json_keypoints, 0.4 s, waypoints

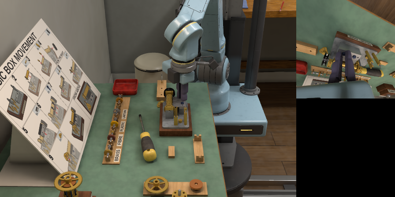R 494 -135 66, 0 0 -100, 83 56 0, 8. Base. Camera 1441 -172 641, -85 -6 -52, -5 100 -4
{"arm": {"points": [494.1, -135.7, 186.4, 482.8, -143.2, 66.4, 505.7, -127.7, 66.4]}, "base": [0.0, 0.0, 0.000]}

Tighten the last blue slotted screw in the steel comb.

{"arm": {"points": [494.5, -137.7, 187.4, 484.9, -135.6, 67.4, 504.3, -140.3, 67.5]}}
